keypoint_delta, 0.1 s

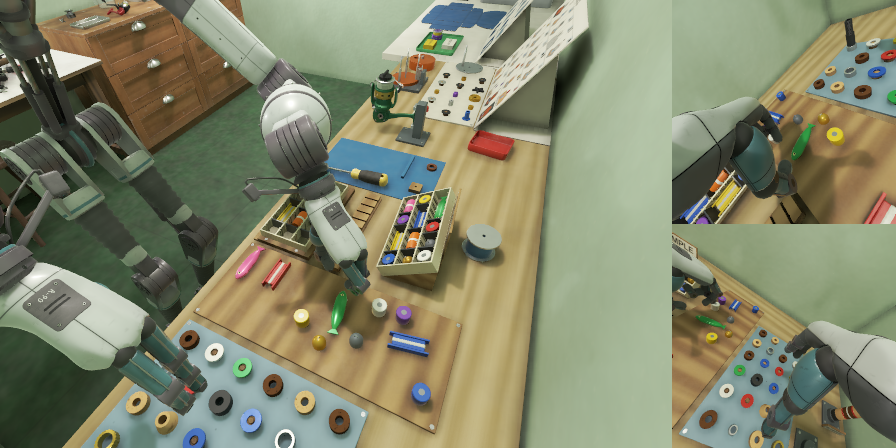R -246 410 162, 0 100 0, 89 0 -45, 119, tips 21 -14 152, 30 130 154, 6 130 155. L -7 528 361, 3 100 -2, -65 3 76, 21, tips 24 -29 133, 25 -88 135, 9 -54 93. Base. Camera 582, -2 73 69, 100 3 0

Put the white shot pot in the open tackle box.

R500500500501500500501500500t500500500i500500500m500500500 L554502471500501502495499487t500500500i500500501m500499500 B500500500
